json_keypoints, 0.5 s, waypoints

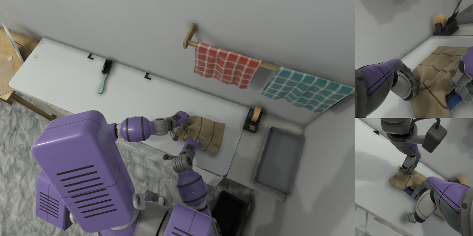R 376 -51 820, 0 4 -100, 100 -1 0, 44, tips 15 17 125, 21 76 125, 4 76 125, -12 78 121. L 498 18 811, 5 -13 -99, -96 27 -9, 11, tips 16 -36 123, 20 -63 125, 4 -61 125, -12 -57 121. Base. Camera 144 -190 1965, 30 21 -93, 39 -92 -8
{"right": {"points": [376.4, -55.5, 939.5, 344.3, -50.7, 819.6, 408.7, -51.3, 819.6], "thumb": [15.0, 16.9, 124.7], "index": [21.1, 76.4, 125.1], "middle": [4.3, 76.1, 124.7], "ring": [-12.4, 77.7, 121.3]}, "left": {"points": [491.3, 34.0, 930.1, 482.9, 22.3, 810.0, 512.9, 13.8, 812.8], "thumb": [15.6, -35.8, 122.6], "index": [20.4, -62.6, 125.1], "middle": [4.3, -61.4, 124.9], "ring": [-12.2, -56.9, 121.5]}, "base": [0.0, 0.0, 0.000]}

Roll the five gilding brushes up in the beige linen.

{"right": {"points": [376.9, -68.9, 935.2, 343.2, -64.3, 815.5, 409.0, -65.0, 815.0], "thumb": [14.9, 17.0, 124.7], "index": [21.0, 76.6, 125.2], "middle": [4.3, 78.6, 125.7], "ring": [-12.4, 77.5, 121.3]}, "left": {"points": [490.9, 34.5, 926.0, 479.6, 23.7, 805.7, 514.5, 13.9, 808.8], "thumb": [14.9, -30.4, 124.0], "index": [20.4, -62.5, 125.1], "middle": [4.2, -61.5, 124.3], "ring": [-12.2, -56.8, 121.5]}}
